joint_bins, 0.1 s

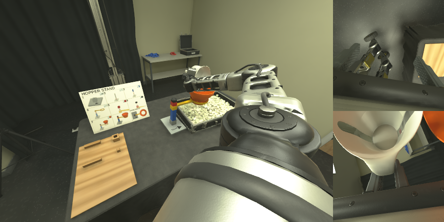R joints 78 91 -101 82 -12 -54 37, 427 -763 361, 49 -87 -2, 13 10 -99, 21. L joints 93 77 -86 135 95 -94 107, 303 274 306, 0 0 -100, 75 -66 0, 110. Torso joints 471. Base. Camera 92 -69 617, 48 -63 -61, -80 -61 0

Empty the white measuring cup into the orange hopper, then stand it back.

134 120 136 114 168 132 77 0 128 128 128 128 128 128 128 255 128 128 128 128
